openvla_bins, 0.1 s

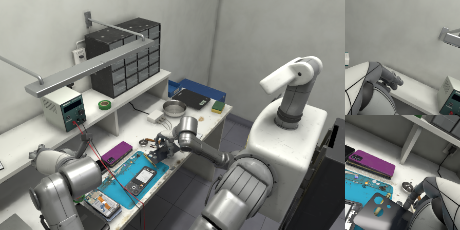R -46 177 1274, -15 85 51, -65 -47 59, 39, tips 13 13 127, 16 88 128, 7 48 70, -11 45 62. L -331 109 791, -9 -3 100, 99 9 9, 104, tips 9 10 133, 25 -112 135, 7 -113 135, -11 -113 131. Camera 964, 5 -81 -59

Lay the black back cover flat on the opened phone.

119 137 118 128 116 120 59 128 128 128 128 128 128 128 128 128 128 128 128 128 128 128 128 128 128 255 128 128 128 128 128 128 128 128 128 128 128 128
